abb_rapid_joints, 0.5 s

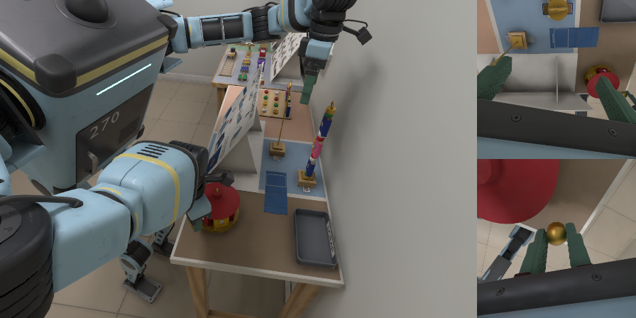R joints 127 29 -117 125 -96 67 -137, 370 -106 84, 0 1 -100, 80 -60 0, 25. L joints 122 35 -67 87 92 -116 54, 540 216 336, 0 0 -100, 0 -100 0, 110. Torso joints 396. Base. Camera 571 -389 614, -24 69 -68, 93 37 5
T_ROB_R: MoveAbsJ [127.3,29.0,-117.1,125.5,-96.3,66.6,-137.2], vmax, fine, tool0;
T_ROB_R: g_MoveTo 24.9;
T_ROB_L: MoveAbsJ [121.5,35.1,-66.5,87.5,92.4,-115.6,53.6], vmax, fine, tool0;
T_ROB_L: g_MoveTo 110.0;
Set_torso [396.2];
Set_base [0.0,0.0,0.0];

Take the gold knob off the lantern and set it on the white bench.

T_ROB_R: MoveAbsJ [119.7,28.7,-122.8,122.2,-107.0,62.4,-133.1], vmax, fine, tool0;
T_ROB_R: g_MoveTo 45.9;
T_ROB_L: MoveAbsJ [121.2,35.1,-66.7,87.5,92.3,-115.4,53.6], vmax, fine, tool0;
Set_torso [398.1];
